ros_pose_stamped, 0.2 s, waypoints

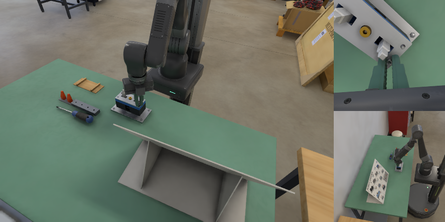R 401 3 91, 0 0 -100, -74 67 0, 8. Base. Camera 852 330 612, -64 -28 -71, -46 88 7
pose: {position: {x: 0.4007, y: 0.0027, z: 0.0907}, orientation: {x: 0.406, y: -0.914, z: 0.002, w: 0.001}}
gripper: {position: 0.0078}
base: {forward: 0.0000, left: 0.0000, turn_left: 0.000}

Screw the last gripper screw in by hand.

pose: {position: {x: 0.4014, y: 0.0028, z: 0.0914}, orientation: {x: 0.182, y: -0.983, z: 0.001, w: -0.001}}
gripper: {position: 0.0000}
